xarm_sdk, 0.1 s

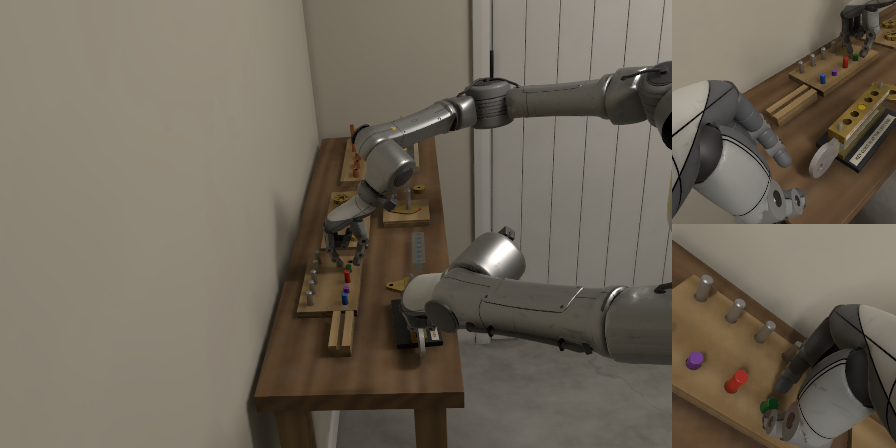R 739 -172 43, 0 0 -100, 100 1 0, 8, tips 16 33 134, 17 68 136, 7 47 80, -11 43 72. L 558 189 137, -16 -38 -91, -92 39 0, 12, tips 15 -31 134, 16 -71 136, 7 -47 80, -11 -44 71. Base. Camera 579 1118 810, 12 -88 -46, -99 -8 -10
right.set_servo_cartesian([739.4, -172.3, 43.5, -179.8, -0.1, 90.4])
right.set_gripper_position(67)
right.move_thumb(15.7, 33.0, 134.0)
right.move_index(16.7, 67.7, 135.8)
right.move_middle(6.9, 47.1, 80.0)
right.move_ring(-10.6, 43.1, 71.7)
left.set_servo_cartesian([557.9, 188.6, 136.8, -179.8, -24.3, -113.2])
left.set_gripper_position(98)
left.move_thumb(15.3, -30.7, 134.0)
left.move_index(16.4, -70.8, 135.5)
left.move_middle(7.1, -47.0, 79.8)
left.move_ring(-11.0, -43.9, 70.9)
base.move(0.0, 0.0, 0.0)

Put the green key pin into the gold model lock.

right.set_servo_cartesian([738.5, -171.4, 33.5, -180.1, -0.1, 90.3])
right.set_gripper_position(69)
right.move_thumb(15.8, 32.9, 134.0)
right.move_index(16.6, 67.5, 135.7)
right.move_middle(6.9, 47.1, 80.1)
right.move_ring(-10.6, 43.1, 71.8)
left.set_servo_cartesian([557.7, 188.6, 136.6, -179.8, -24.3, -113.2])
left.set_gripper_position(96)
left.move_thumb(15.3, -30.5, 134.2)
left.move_index(15.9, -70.3, 134.6)
left.move_middle(7.1, -47.1, 79.7)
left.move_ring(-11.0, -44.0, 70.5)
base.move(0.0, -0.1, 0.0)
